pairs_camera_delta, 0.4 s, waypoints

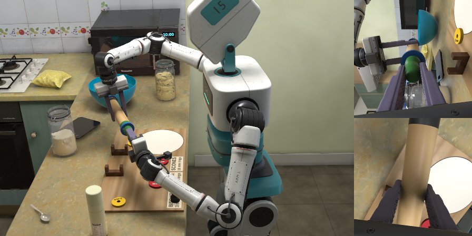R -242 -8 1984, 17 84 51, 92 -32 22, 43. L -179 66 1823, -35 -43 83, 17 84 51, 27. Base. Camera 1074, -4 -88 -47

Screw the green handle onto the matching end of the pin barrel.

R: position x=+0 y=-1 z=-1 rotation rx=+1.2 ry=+1.8 rz=-2.4 grip=-10 | L: position x=+1 y=+0 z=+1 rotation rx=-10.2 ry=-13.1 rz=+25.2 grip=+15 | base forward=+0 left=+0 turn_left=+0.0
